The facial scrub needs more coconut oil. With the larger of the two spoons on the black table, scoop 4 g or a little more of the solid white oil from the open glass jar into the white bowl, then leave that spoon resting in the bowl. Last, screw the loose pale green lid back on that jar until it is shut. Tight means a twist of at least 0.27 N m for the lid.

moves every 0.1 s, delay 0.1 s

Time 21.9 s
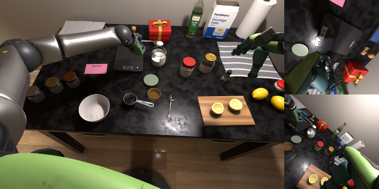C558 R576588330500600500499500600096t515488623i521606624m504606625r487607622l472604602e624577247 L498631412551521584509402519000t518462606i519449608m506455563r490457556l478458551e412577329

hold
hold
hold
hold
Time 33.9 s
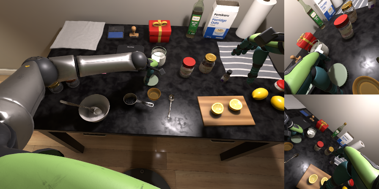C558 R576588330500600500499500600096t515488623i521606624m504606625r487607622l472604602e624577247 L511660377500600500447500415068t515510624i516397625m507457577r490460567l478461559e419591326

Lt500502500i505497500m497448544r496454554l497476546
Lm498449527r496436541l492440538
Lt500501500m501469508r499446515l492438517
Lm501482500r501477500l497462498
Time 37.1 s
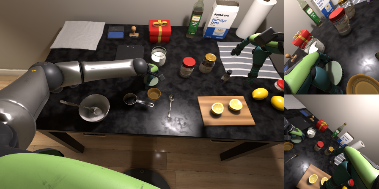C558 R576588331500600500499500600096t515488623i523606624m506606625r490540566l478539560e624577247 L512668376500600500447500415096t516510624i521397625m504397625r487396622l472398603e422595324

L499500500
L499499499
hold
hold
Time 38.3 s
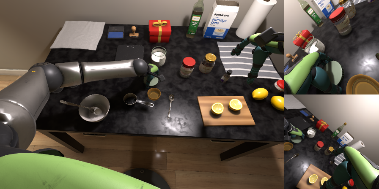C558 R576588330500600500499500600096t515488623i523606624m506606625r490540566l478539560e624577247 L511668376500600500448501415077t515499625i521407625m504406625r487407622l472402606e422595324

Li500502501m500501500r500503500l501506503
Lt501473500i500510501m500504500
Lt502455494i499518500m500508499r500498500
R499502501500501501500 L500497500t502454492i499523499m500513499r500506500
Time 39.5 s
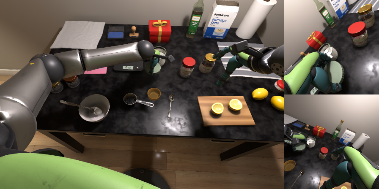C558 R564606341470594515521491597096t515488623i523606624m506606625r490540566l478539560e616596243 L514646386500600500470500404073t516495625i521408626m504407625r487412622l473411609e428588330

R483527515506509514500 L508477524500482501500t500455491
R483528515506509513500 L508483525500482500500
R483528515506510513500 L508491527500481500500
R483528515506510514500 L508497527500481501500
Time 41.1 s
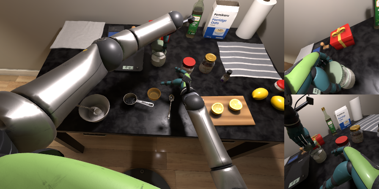C558 R532653370436546562569500572096t515488623i523606624m506606625r490540566l478539560e561632240 L523638415500600500538500408073t515495625i521409626m504407625r487412622l473411609e472578331

R500501501 L501500500
hold
hold
L500502500
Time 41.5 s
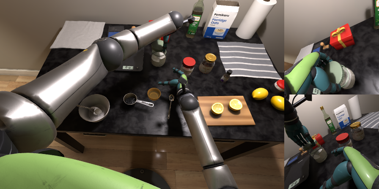C558 R531654371437546563570500571096t515488623i523606624m506606625r490540566l478539560e559632239 L523638415500600500538500408073t515495625i521409626m504407625r487412622l473411609e472578331

L501504500
L501505500
L502505500
L501506500
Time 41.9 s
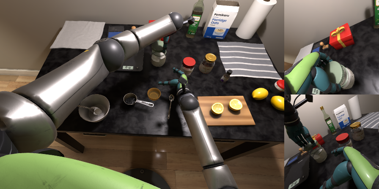C558 R531654371437546563570500571096t515488623i523606624m506606625r490540566l478539560e559632240 L523640415500600500538500408073t515495625i521409626m504407625r487412622l473411609e473578331

L501506500
L500506500
L500505500
L500505500
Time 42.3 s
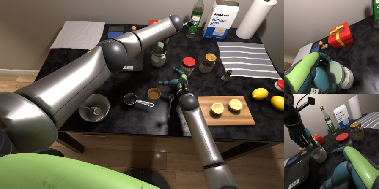C558 R531654371437546563570500571096t515488623i523606624m506606625r490540566l478539560e559632240 L524642415500600500538500408073t514495625i521409625m504407625r487412622l473411609e475579330

L500507500
L500500500
Lt503454491i498524499m501515499r502508499
hold
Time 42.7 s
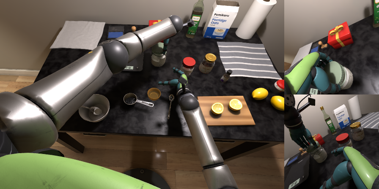C558 R531654371437546563570500571096t515488623i523606624m506606625r490540566l478539560e559632239 L524642415500600500538500408073t513496625i521409625m504407625r487412622l473411609e475579330

hold
hold
hold
L500501500
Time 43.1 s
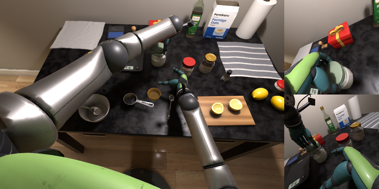C558 R531654371437546563570500571096t515488623i523606624m506606625r490540566l478539560e559632239 L524642415500600500538500408073t515496625i521409626m504407625r488412621l473411609e475579330

L500503500
L501504499
L501503499
L501502499
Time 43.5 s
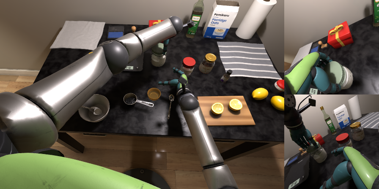C558 R531654371437546563570500571096t515488623i523606624m506606625r490540566l478539560e559632240 L524643415500600500538500408073t515496625i521409626m504407625r488412621l473411609e476579329

L500502498
L499502498
L498501499
L498501500
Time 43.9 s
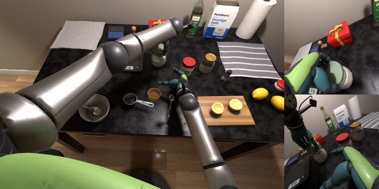C558 R531654371437546563570500571096t515488623i523606624m506606625r490540566l478539560e559632240 L524644415500600501538501407073t515496625i521409626m504407625r488412621l473411609e475580330

L498501501
hold
L499501502
L500501502
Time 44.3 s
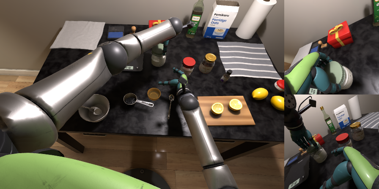C558 R531654371437546563570500571096t515488623i523606624m506606625r490540566l478539560e559632240 L524644415500600500538500407073t515496625i521409626m504407625r488412621l473411609e475580329

L501501501
L501501500
L501501499
L501501498
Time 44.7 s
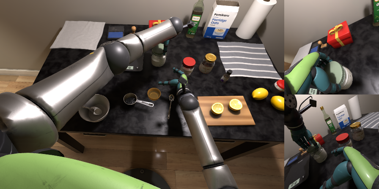C558 R531654371437546563570500571096t515488623i523606624m506606625r490540566l478539560e559632240 L524644415500600500538500408073t515496625i521409626m504407625r488412621l473411609e476579329

L500501498
L498501498
L497501498
L497501500
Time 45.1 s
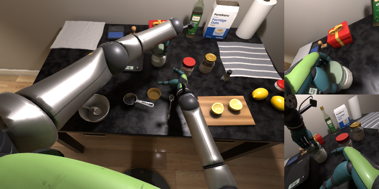C558 R531654371437546563570500571096t515488623i523606624m506606625r490540566l478539560e559632240 L524644415499600501538501408073t515496625i521409626m504407625r488412621l473411609e474580330

L498501502
L499501502
L500501502
hold
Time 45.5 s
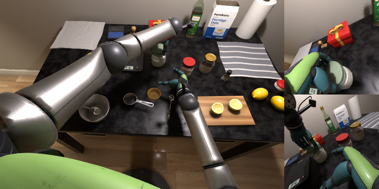C558 R531654371437546563570500571096t515488623i523606624m506606625r490540566l478539560e559632240 L524644415500600500538500407073t515496625i521409626m504407625r488412621l473411609e475580329

hold
hold
L499502500500507500500
L499503500500515499500
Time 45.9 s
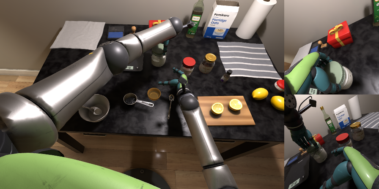C558 R531654371437546563570500571096t515488623i523606624m506606625r490540566l478539560e559632240 L524644415500600500537500407073t515496625i521409626m504407625r488412621l473411609e474580330

L499503499500525499500
L500502499500532499500
L500502499500536499500
L500502499500538499500e468502504
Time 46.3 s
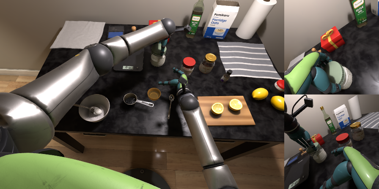C558 R531654371437546563570500571096t515488623i523606624m506606625r490540566l478539560e559632240 L523644415500600500499500400073t515496625i520409625m504407625r488412621l473411609e458585332

L499502499500537499500
L499502499500537499500
L500501499499536499500
L499501499499536500500
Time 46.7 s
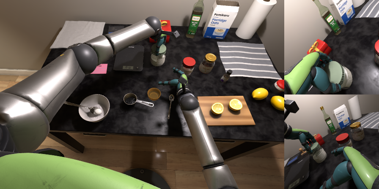C558 R531654371437546563570500571096t515488623i523606624m506606625r490540566l478539560e559632240 L523645414500600500447500415073t515496625i520409625m504407625r488412621l473411609e451584333

L499501499500534500500
L499501500500533499500
L500500500500524499500
L502498499500511499500
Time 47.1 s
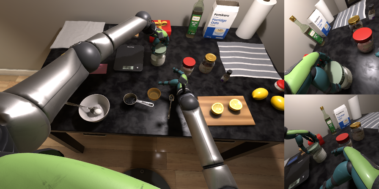C558 R531654371437546563570500571096t515488623i523606624m506606625r490540566l478539560e559632240 L522645414500600500413500450073t515496625i520409626m504407625r488412621l473411609e458582333

L500493496500501500500
L499488489500497501500
L497487479500493501500
L495493469500489500500e449509497
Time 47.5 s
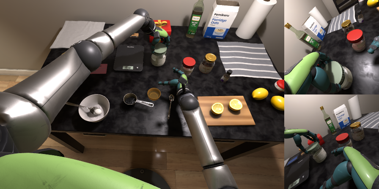C558 R531654371437546563570500571096t515488623i523606624m506606625r490540566l478539560e559632239 L522642411499600500413500451073t515496625i520409626m504407625r488412621l473411609e448584333

R495503505 L494496463500487499500
R488508513e491496514 L495497460499487499500
R483511518e490493521 L496498461499487500500
R483512518e489492521 L496499464499487500500
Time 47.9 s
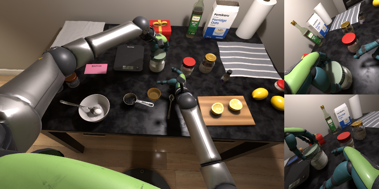C558 R528656375437545563570500571096t515488623i523606624m506606625r490540566l478539560e556630245 L519641394500600500423500436073t515496625i520409626m504407625r488412621l473411609e429587330

R485510516e489492519 L497502471500490500500
R487508513e490493516 L498507482500495500500
R489508511e491493514 L500507491499498500500
R489508510e491493513 L500503496
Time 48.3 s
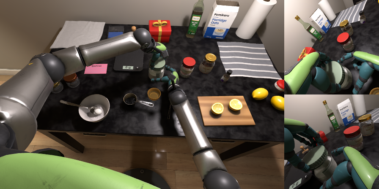C558 R522660381437545563570500571096t515488623i523606624m506606625r490540566l478539560e552627252 L518643384500600500432500427073t515496625i520409626m504407625r488412621l473411609e424590328

R493505507e493495509
hold
hold
hold
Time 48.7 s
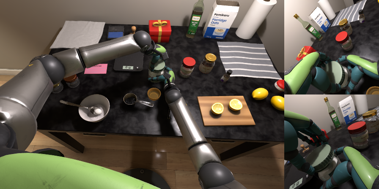C558 R519662384437546563570500571096t515488623i523606624m506606625r490540566l478539560e550625255 L518644383500600500432500427073t515496625i520409626m504407625r488412621l473411609e424590328

hold
L500500500t502455491i499525499r500508500
R500500500t500503501i500494501m500497500 L500503500t501465496i499519500m501511500r500506500
Rt500508501i500489501m500492500 Lt500488500i500506500m500504500r500502500
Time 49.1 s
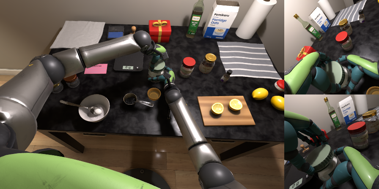C558 R519662384437546563570500571096t515488623i523605624m506606625r490540566l478539560e550626255 L518644383500600500432500427073t515496625i521409626m504407625r487412621l473411609e424591327

Rt500512501i501486501m500488500 Lt500501500i500499500m500499500r501499500
Rt500512500i501488500m500488500 Lt500501500i500499500r501498500l500499500
Rt500511500i500490500m500488500 Lt499501500i500498500m500498500r501497500l500498499
R500500500t500502501i499500500m501500500 Lt499501500i500498500m500497500r500497500l500497499
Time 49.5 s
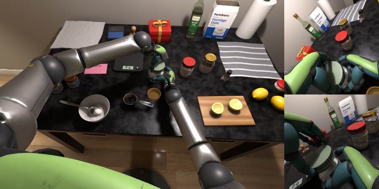C558 R519662384437546563570500571080t515498624i524592625m506594625r490540566l478539560e550625255 L518645383500600500432500427078t516499625i521407625m504406625r488411621l473411609e424591327

Rt501519501i499492501m500494500r500500499l500501499 Lt499505500i500494500m500494500r500493500l500493497
Rt502538498i499483500m500485498r500500497l501500497 Lt499511499i500491500m500491500r500490500l499489495
Rt503551493i499475499m500478497l501501497 Lm500494500r500491500l500492496
Rt503549493r500500497 Lt500505499r500493500
